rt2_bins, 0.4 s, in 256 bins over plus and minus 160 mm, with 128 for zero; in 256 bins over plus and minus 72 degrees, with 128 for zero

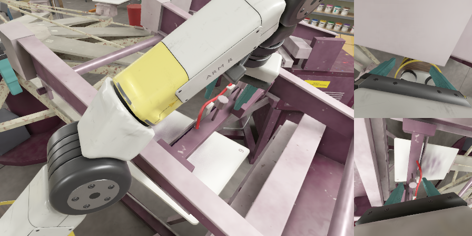R 604 -388 1366, 29 29 -91, -28 94 20, 60. L 378 154 1322, 0 0 -100, 0 -100 0, 110. Camera 207 -515 1642, 65 41 -65, 55 -83 3

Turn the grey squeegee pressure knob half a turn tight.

0 85 125 143 127 124 127 116 127 128 128 128 128 128 0
